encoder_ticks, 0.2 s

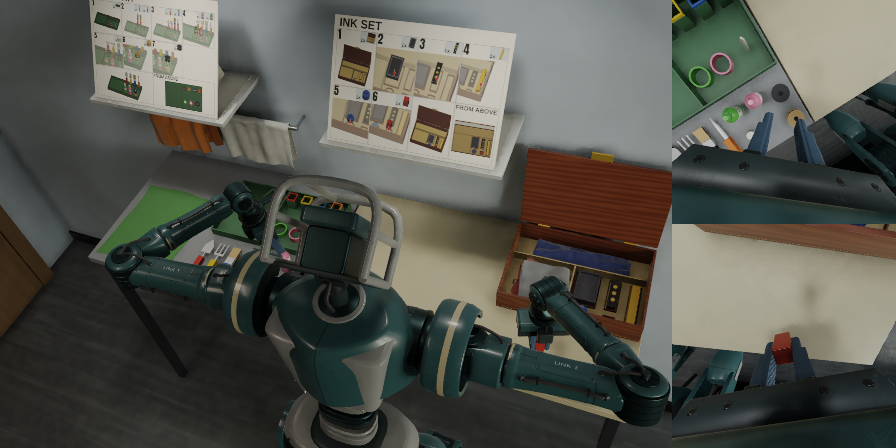R joints 62 91 -81 135 76 -76 26, 282 -345 95, 0 0 -100, 34 -94 0, 22. L joints 90 98 -90 132 96 -76 -12, 316 347 181, 14 -21 -97, -70 -71 5, 31. Torso joints 428. Base. Camera -568 -419 1512, 56 36 -75, 39 -91 -15
2748,3083,1127,3582,2918,1186,2342,22,3074,3166,1019,3545,3137,1178,1914,31,428,0,0,2048

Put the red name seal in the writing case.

2765,3078,1151,3523,2958,1167,2316,17,3074,3166,1019,3545,3137,1178,1914,31,429,0,0,2048
